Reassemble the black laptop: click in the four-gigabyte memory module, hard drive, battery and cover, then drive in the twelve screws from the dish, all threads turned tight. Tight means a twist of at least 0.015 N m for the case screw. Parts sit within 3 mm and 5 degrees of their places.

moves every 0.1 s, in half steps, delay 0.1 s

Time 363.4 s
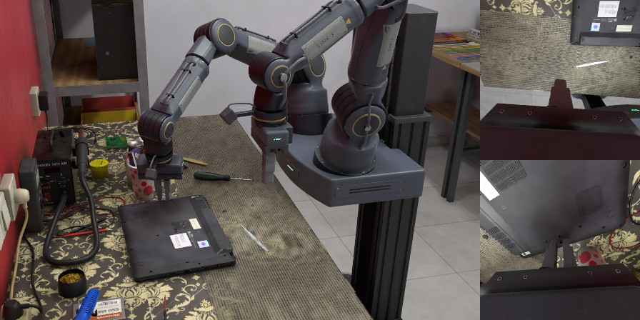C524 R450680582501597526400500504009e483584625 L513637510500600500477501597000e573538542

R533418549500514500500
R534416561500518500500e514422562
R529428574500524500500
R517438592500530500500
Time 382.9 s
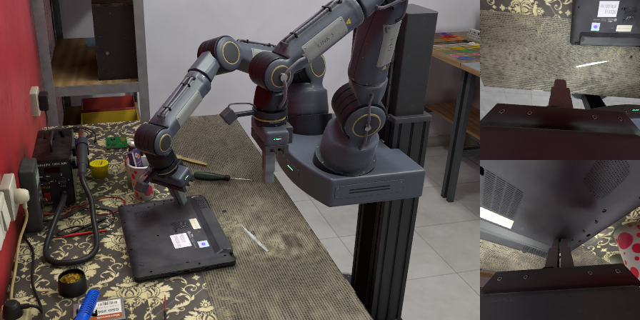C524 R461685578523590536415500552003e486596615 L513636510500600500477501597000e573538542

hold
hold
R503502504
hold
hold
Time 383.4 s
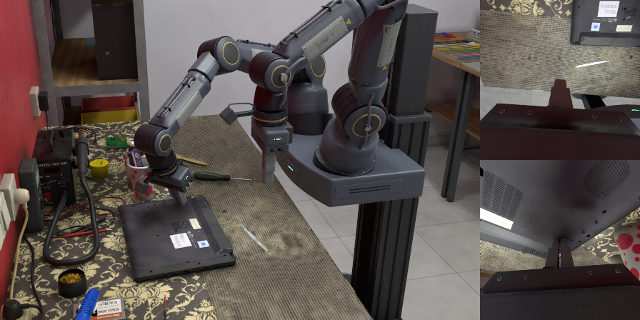C524 R461685578523591536415500553003e486596616 L513636510500600499477501597000e573538542

R502502502500500500510
R502500502500500500507
hold
hold
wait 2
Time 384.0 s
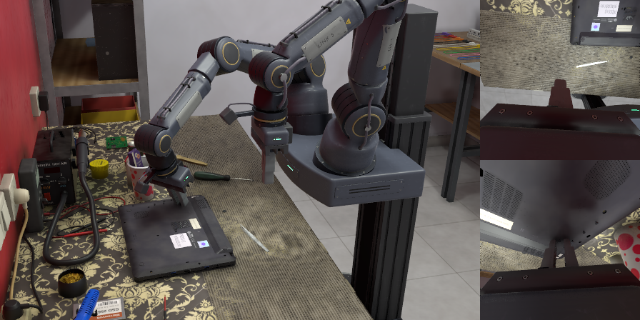C524 R461685578523590536415500553012e486596615 L513637510500600500477501597000e573538542

hold
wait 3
R501498504
hold
hold
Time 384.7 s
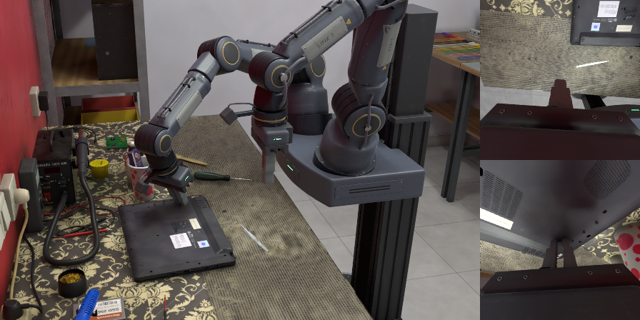C524 R461685578523590536415500553009e486596616 L513636510500600499477501597000e573538542

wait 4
R502488502
R503472506
R511452520500504502500
R523438539498510502500
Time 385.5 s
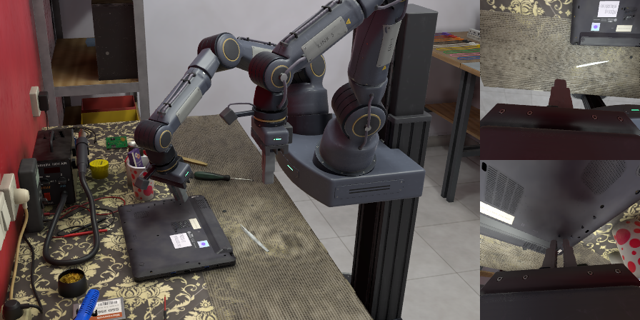C524 R462680580523591536415500553009e486590618 L513637510500600500477500597000e573538542

R530430558498516500500
R530430572498520500500
R518440584498526502500
R505452594496532503500
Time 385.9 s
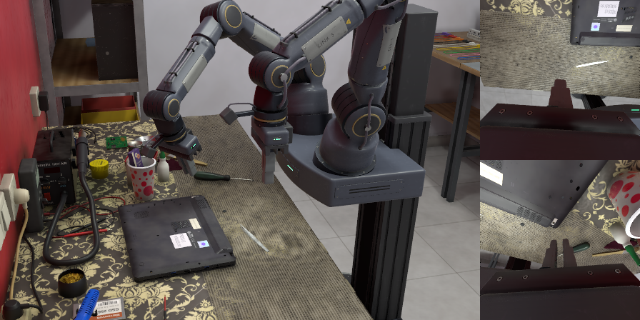C524 R467667592525591532422500563009e487575628 L513636510500600500477500597000e573538542

R492468601496534503500
R483478604496536503500
R476488601498536502500
R468496603499538504500
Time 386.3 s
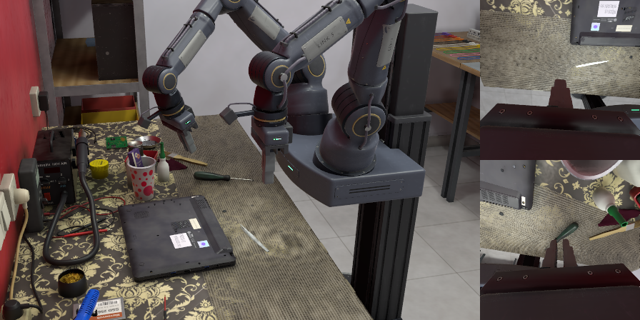C524 R464661616531593521444500583009e488560651 L513636510500600500477500597000e573538542

R465504597499536504500
R459508596499536504500
R455514595499536504500
R453518595499538504500
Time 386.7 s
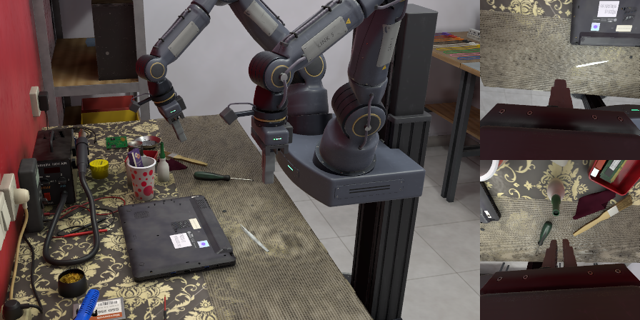C524 R455663637532594511469500595009e487558664 L513636511500600500477501597000e573538542

R450522591499536506500
R448526590499534506500
R446530588499534504500
R447532584501534504500
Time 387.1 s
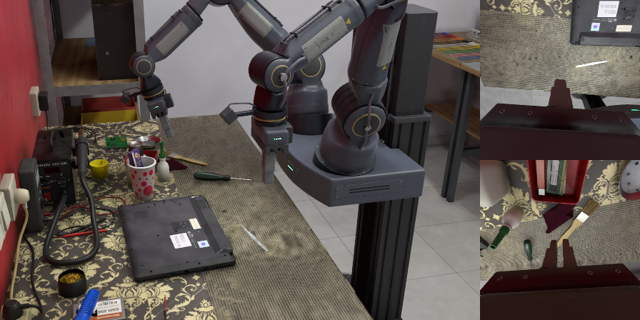C524 R443668656531595501496500600009e483562673 L513636511500600499477501597000e573538542

R444534580501534506500
R441538583501534506500
R440542577501530506500
R441546573501526504500
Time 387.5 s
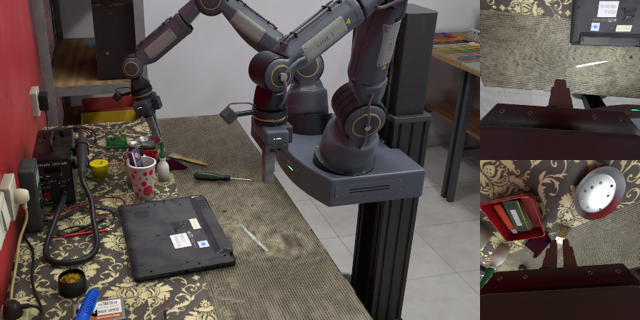C524 R431677674527596495520500598009e477572681 L513636511500600499477501597000e573538542

R458542562501516504500
R474536553500508502500
R487520531
hold
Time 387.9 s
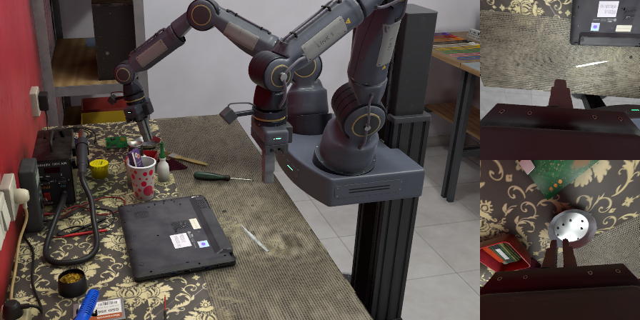C524 R424685685526596492529500596009e472582685 L513636511500600499477501597000e573538542

hold
hold
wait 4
R502498498
hold
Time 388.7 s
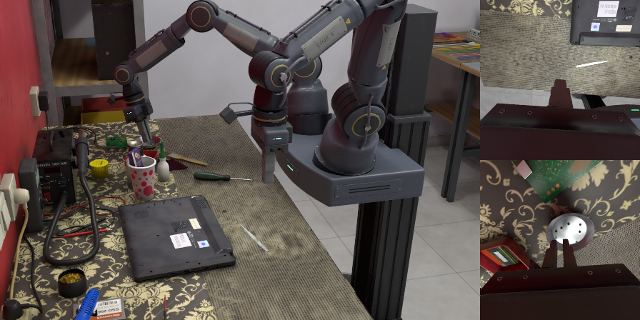C524 R423685685525597493528500596009e472582685 L513636511500600499477501597000e573538542

hold
hold
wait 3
R504498522
R507498543
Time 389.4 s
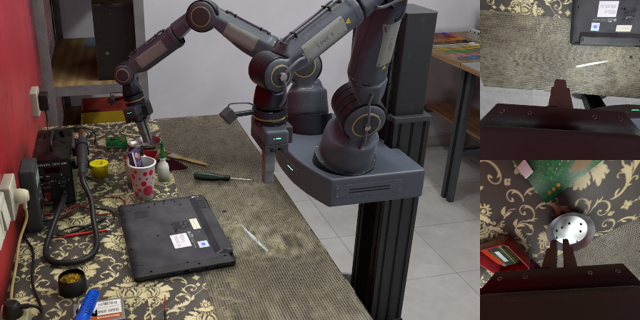C524 R424685686525596493528500596009e472582686 L513636511500600499477501597000e573538542

R508500549
R507500539
R504504526
R501508508
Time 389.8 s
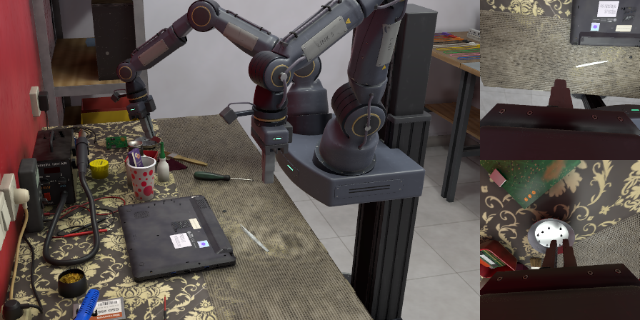C524 R425685695525596493528500596009e473583690 L513636511500600499477501597000e573538542

R502510500
R502510500
R502508502
R502506500
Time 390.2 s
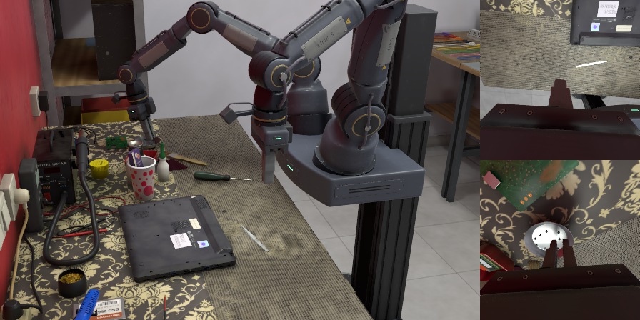C524 R425687695525596493528500596009e472584690 L513636511500600499477501597000e573538542

R502502500
hold
hold
R502498500500500500490
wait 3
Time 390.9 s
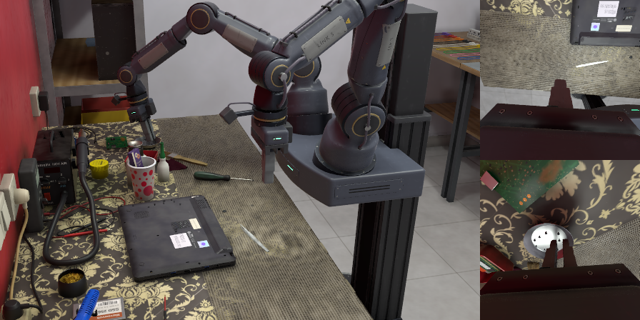C524 R425688695525596493528500596007e472584690 L513636511500600499477501597000e573538542

hold
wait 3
R502488500
R503474495
R514464471500494502500
